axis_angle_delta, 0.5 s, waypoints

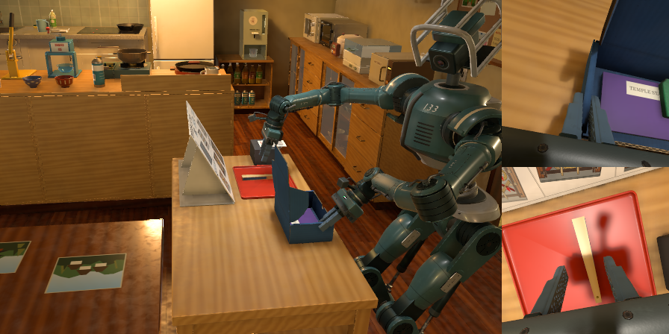R 544 -332 181, 26 -1 -97, -2 -100 0, 49. L 445 129 138, 73 0 -68, 1 -100 0, 9. Base. Camera 864 1282 847, -15 -90 -40, -99 16 3

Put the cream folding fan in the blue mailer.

right position: -0.7 0.0 -3.5; rotation: -0.01 0.03 1.00 0.5; gripper: 3.8
left position: 0.0 0.0 0.0; rotation: 0.68 -0.21 0.70 0.2; gripper: 0.7
base: 0.0 0.0 0.0
